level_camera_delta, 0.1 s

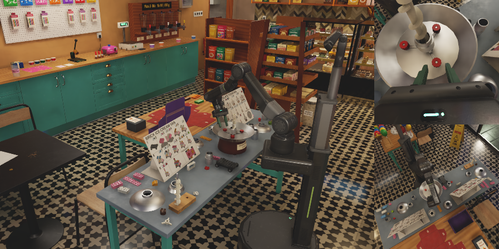R 268 935 2084, 24 79 -56, -92 0 -39, 44. Base. Camera 1093, 0 41 91, 100 0 0

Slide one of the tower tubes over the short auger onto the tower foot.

R506466531504503501526 B500500500
